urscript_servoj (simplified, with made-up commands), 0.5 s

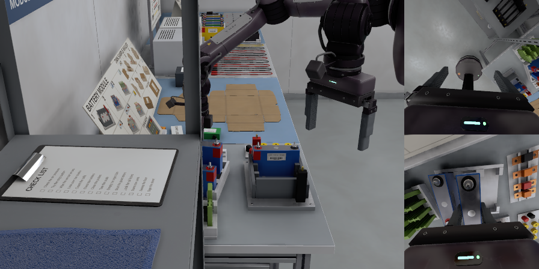R joints 68 79 -101 68 -58 7 -46, 380 -606 134, 0 0 -100, -79 -61 0, 40. L joints 121 6 -111 79 -78 34 161, 513 -6 438, 0 0 -100, 0 -100 0, 110. Torso joints 917. Base. Camera 1227 492 829, -56 -71 -42, -78 62 -2
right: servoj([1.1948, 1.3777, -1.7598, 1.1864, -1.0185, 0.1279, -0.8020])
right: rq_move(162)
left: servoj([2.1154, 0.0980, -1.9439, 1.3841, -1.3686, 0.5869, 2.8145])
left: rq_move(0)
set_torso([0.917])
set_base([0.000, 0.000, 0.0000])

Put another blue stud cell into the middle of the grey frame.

right: servoj([1.1941, 1.6866, -1.7256, 1.7293, -1.0670, -0.0112, -0.7229])
right: rq_move(186)
left: servoj([2.1135, 0.0983, -1.9451, 1.3837, -1.3670, 0.5858, 2.8140])
set_base([0.000, 0.000, 0.0006])
